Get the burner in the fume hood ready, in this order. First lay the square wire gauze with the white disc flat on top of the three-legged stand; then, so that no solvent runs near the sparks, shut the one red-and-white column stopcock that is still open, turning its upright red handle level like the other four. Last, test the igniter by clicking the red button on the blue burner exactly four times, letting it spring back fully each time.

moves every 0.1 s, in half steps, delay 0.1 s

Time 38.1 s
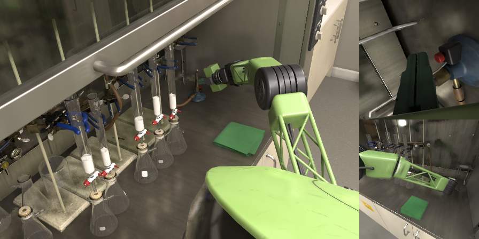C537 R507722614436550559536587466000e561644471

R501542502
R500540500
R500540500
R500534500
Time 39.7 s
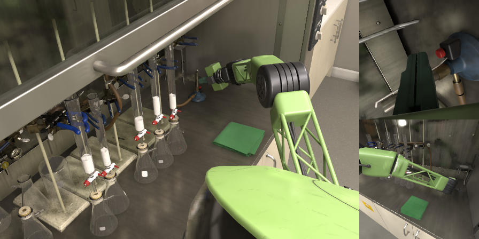C537 R510718612436550559536587466000e562642470

R547446455
R548442452499500498540
R551440453499500498540
R549440454500498500540
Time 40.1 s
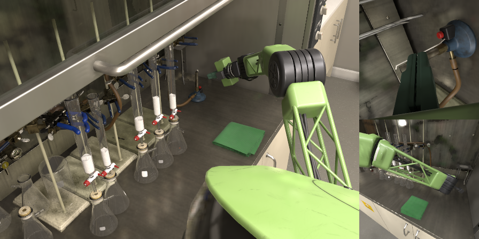C537 R520707602437550560537587466000e568628462

R547440455498498501540
R548442457498500501540
R543448460500500500540
R535458468500500500540
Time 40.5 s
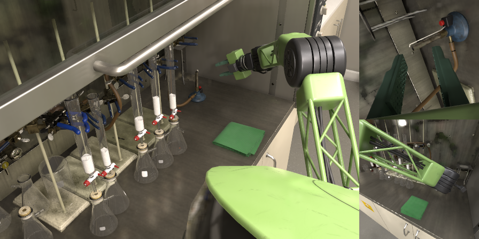C537 R530694592436549559536587466043e574615452

R524472478499500498540
R515484488499500498540
R505494496
hold
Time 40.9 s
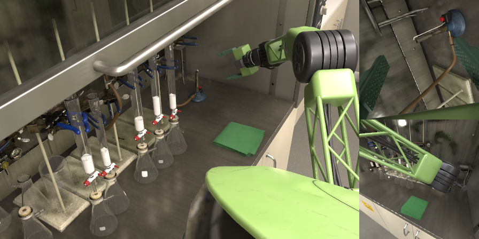C537 R535689588437550559537587466100e578608446

hold
hold
hold
hold
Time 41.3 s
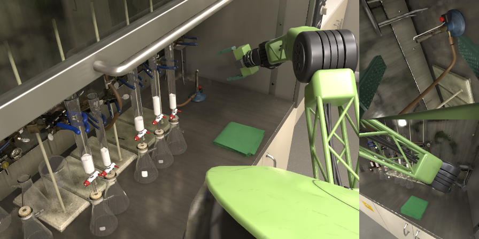C537 R535689588437550559537587466104e578608446

hold
hold
hold
hold
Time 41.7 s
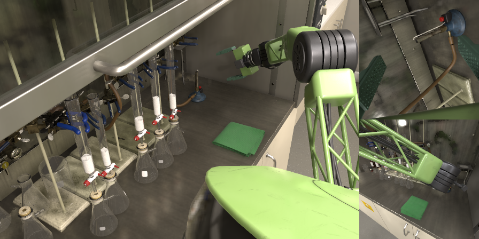C537 R535689588437550559537587466104e578608446

done
